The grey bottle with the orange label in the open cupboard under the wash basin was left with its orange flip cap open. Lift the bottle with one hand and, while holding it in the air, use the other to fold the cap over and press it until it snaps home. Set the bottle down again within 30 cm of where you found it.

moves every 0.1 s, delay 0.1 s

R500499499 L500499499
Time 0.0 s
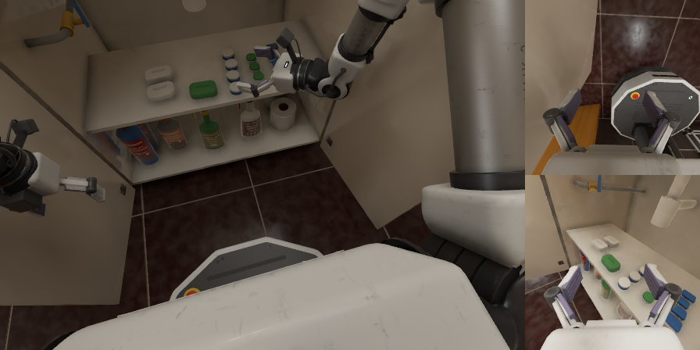C563 R490607374412524540537483591096e547519332 L411611288500600500596500527096e408486254

L499502500499500501500
L498507502499500503500
L495517505497499506500
L491527509495498509500
L488536512492497513500
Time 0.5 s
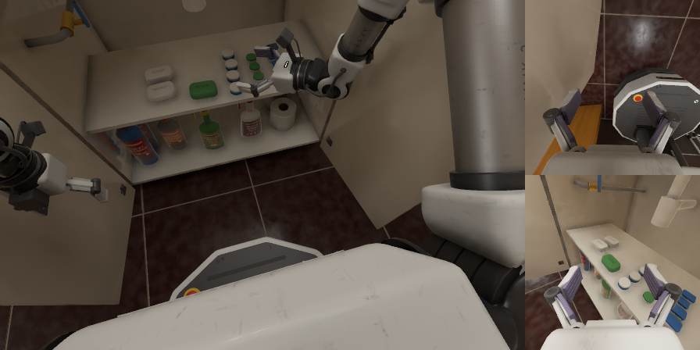C563 R490607374412524540537483591096e547519332 L410616290495600497596505528096e411488259

L486543515492497516500
L486546517493497518500
L485548518494498519500
R500499500 L486546519496499520500
L488544519499500521500
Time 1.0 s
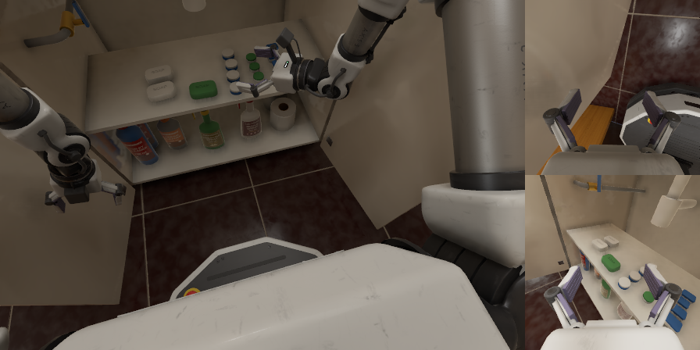C563 R490607374412524540537483591096e547519331 L403637297470594483589534529096e425506288

L490542520501501521500
L491541521503502521500
L492539522506504520500
L494537523508505519500
L497535523511506518500
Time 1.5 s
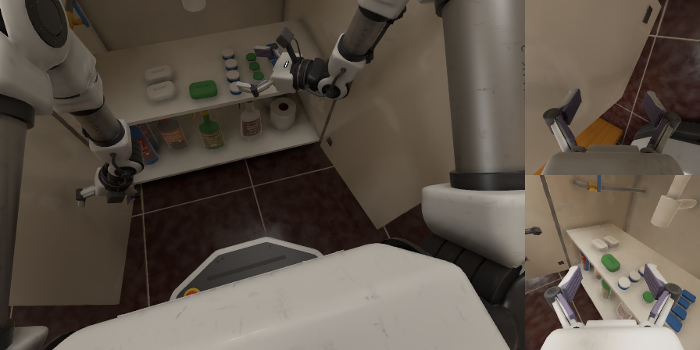C563 R491608380412524541538483591096e547519337 L398655312443581485576559528096e438533312

L499533524512507517500
L502530524514509514500
L504527524515510512500
L505524524517511510500
L506522524517511508500
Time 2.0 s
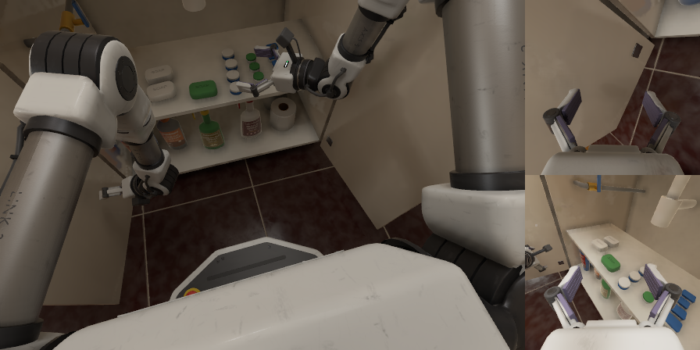C563 R491608380412524541538483591096e547519337 L398671323424565506563570532096e444557318

L508520524518512505500
L510518524518513502500
L511516523518513500500
L511514523518513498500
L512512523517513496500
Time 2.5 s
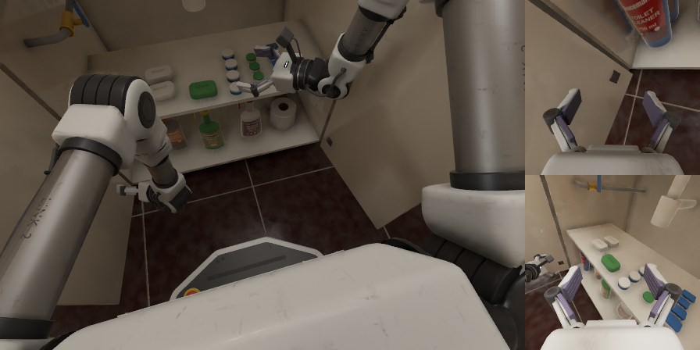C563 R490607374412524540537483591096e547519331 L402682329424553538565564541096e444573312

L513511522517513495500
L514510521516513493500
L514509521516513491500
L514507520515512489500
L514507520514512488500
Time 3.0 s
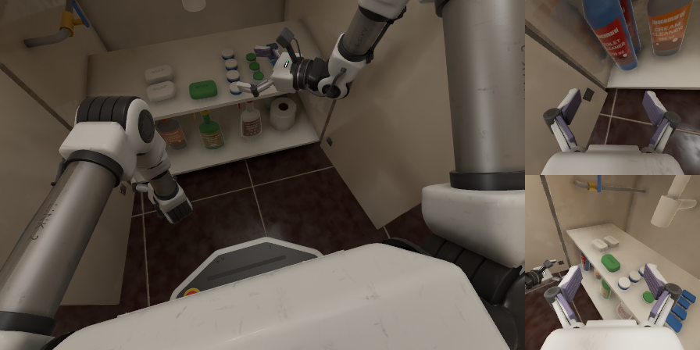C563 R490607374412524540537483591096e547519331 L409687339440546565579546541096e440583311

L514506519512512488500
L514505519512512487500
L515505519511512486500
L514504518511512485500
L513504517509511486500
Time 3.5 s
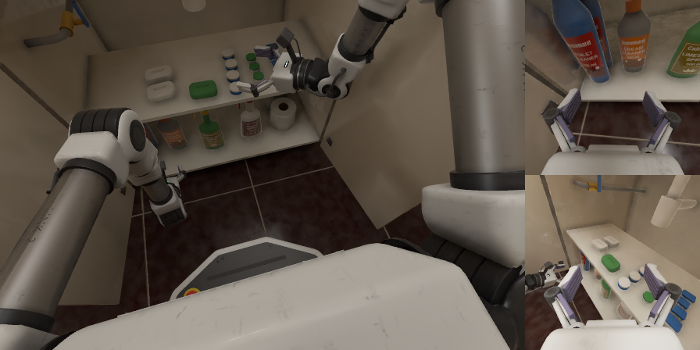C563 R490607374412524540537483591096e547519331 L415690347460543581592523533096e434589310

L511503515508510487500
L509502512506508490500
L505500508505506493500
L503500504503503496500
L501499502
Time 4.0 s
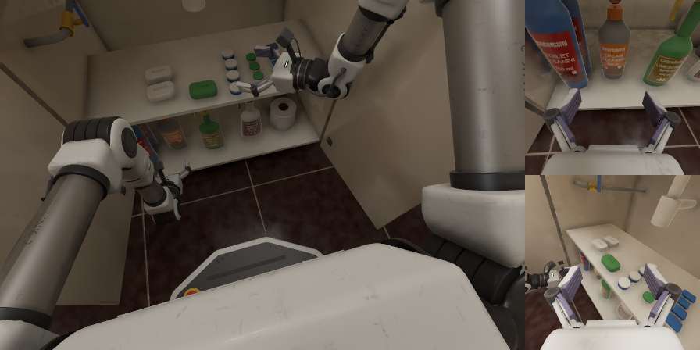C563 R491608380412524541538483591096e547519337 L421693360481538591598501520096e429593315

hold
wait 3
L500498500
hold
L500498500
hold
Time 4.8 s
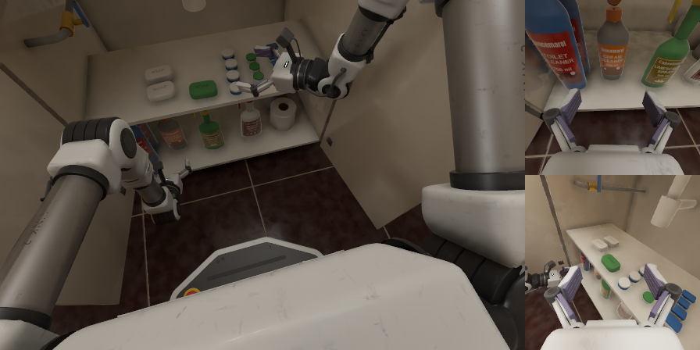C563 R490607374412524540537483591096e547519331 L421692354481537591598500520096e429593308

hold
L499499501
L498499506
L497499513
L495500524
L493501533
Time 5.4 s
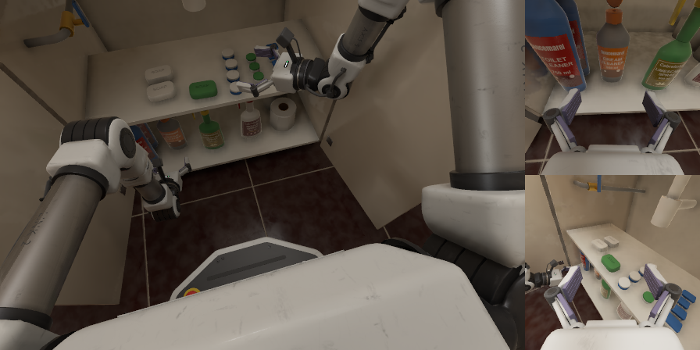C563 R490607374412524540537483591096e547519331 L420692357481537591598500520096e428593308

L492501540500499499500
L491501544
L491501545
L491501544499499500500
L491501543
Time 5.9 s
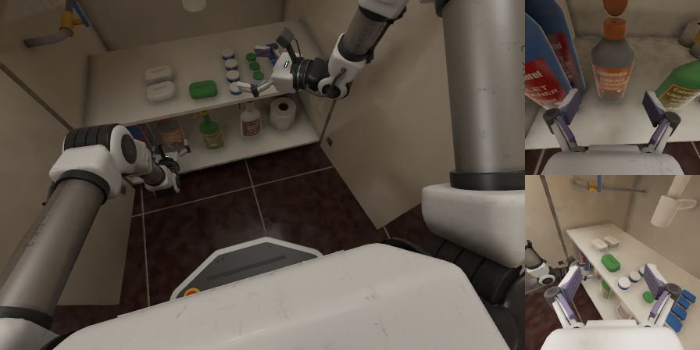C563 R491608380412524541538483591096e547519337 L417694384481537591598500521096e428597314

L491501540500499500500
L492501536
L493500531
L495500522
L496499514
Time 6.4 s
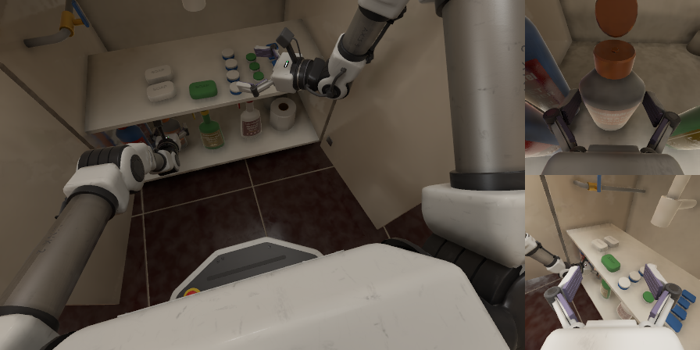C563 R491608380412524541538483591096e547519337 L413695402480537591598500522096e428608309

L499499506
hold
hold
L500499499500500500460
L500499499500500500460
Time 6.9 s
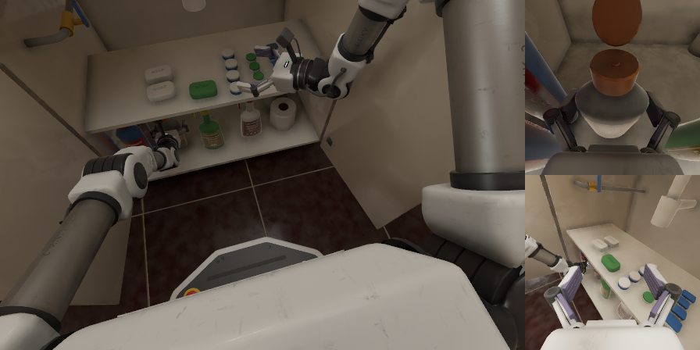C563 R491607380412524541538483591096e547519337 L412695405480537591598500522096e428612307

L500499499500500500460
L500499499500500500460
L500499499500500500490
L500499499500500500490
L500499499500500500490
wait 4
R501501498498499500497 L501497499
R501504497496499499489 L501494497
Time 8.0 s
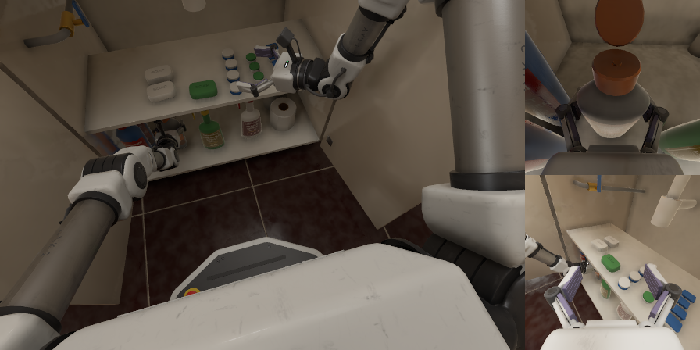C563 R491607380412524541538483591096e547519337 L412695405480537591598500522080e428612307

R502509495492498499500 L502490491
R503513493488496498487 L503485484
R505517491484495498500 L506485473
R505521490482495496486 L509487463
R505522489480496495500 L511491454
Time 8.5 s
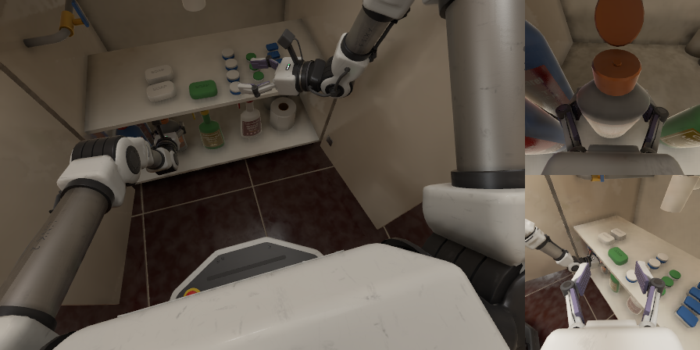C563 R492612378411530534534494594073e550520338 L413692400480537591598500522080e427601312

R505523489480496494486 L512493449
R505523489480497493500 L512495446
R505524489480497492486 L513496447
R505523488481498491500 L517496453500503500500
R506523488481499491485 L523497463500506500500
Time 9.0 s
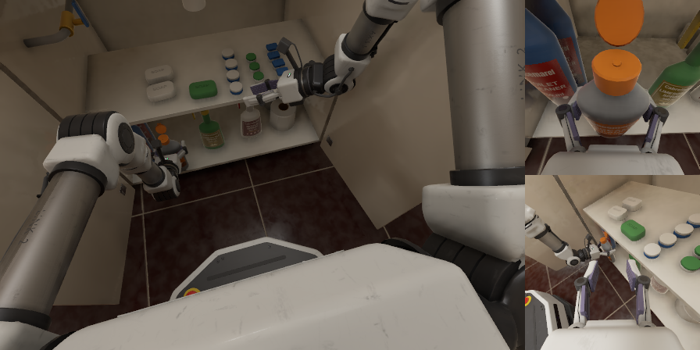C563 R494624373413547514529525593039e551524340 L419689374480538590598500522080e429590315

R506524488482500490500 L531498478501511500500
R506525488482501488485 L538499491501516500500
R506525488483501487500 L544499500501520500500
R506526488484502486493 L547499503500522500500
R507526488485503486500 L548500502500522500500
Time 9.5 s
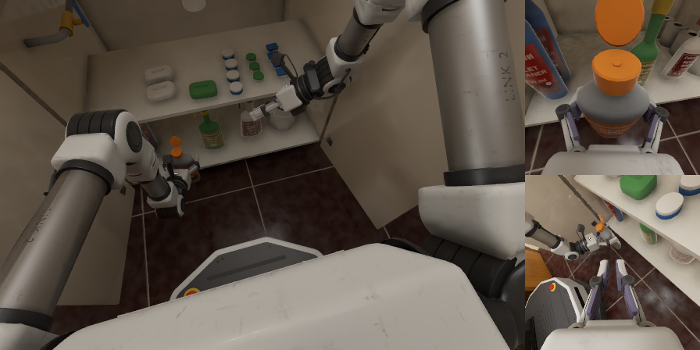C563 R497636368422563498535546582012e548528342 L434689364497538593600500503080e433590316

R506526488486504485495 L548499500500523500500
R507527488487505484500 L547499496500523500500
R507528488488506483500 L546499494500523500500
R507529487489507483500 L545499491500523500500
R507528487491508483500 L545499489501523500500
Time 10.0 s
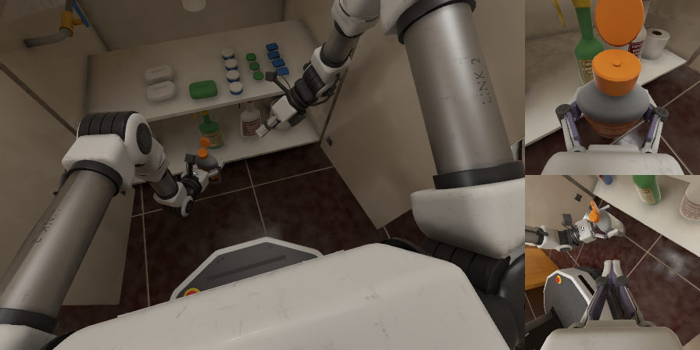C563 R500649362439578486552553567000e541533343 L457690363530538587595500468080e437591316

R507526488493507484500 L543499486501523500500
R506522489494507486500 L542499484501523500500
R504516492496505490500 L539499482500523500500
R503510494498503493500 L538499480500522500500
R502505497 L534499479500521500500
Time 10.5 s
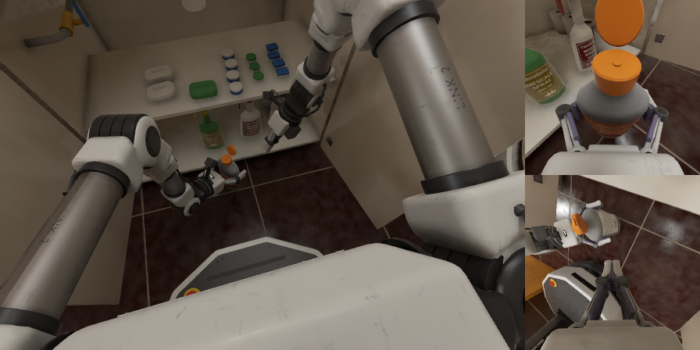C563 R503661357456588482571546554000e533538343 L477691357559538571577500436080e441592316

R501501498500501498500 L530499479500519501500
L522499484500515500500
L514498489500510500500
L507498494500506500500
hold
